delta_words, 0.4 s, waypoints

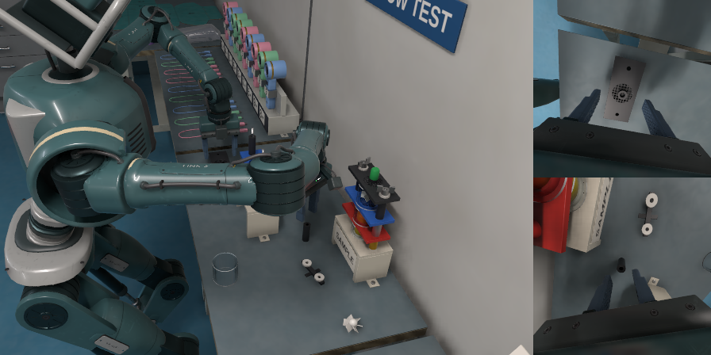R 115 701 845, 2 100 -1, -68 0 -73, 36. L -120 745 1165, -1 100 5, 97 0 24, 74. Base. Camera 790, 2 58 81, 100 -3 0

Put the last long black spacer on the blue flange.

R right 4 down 45 near 3 tipaway 1 cw 1 tipleft 1 L right 0 B500500500
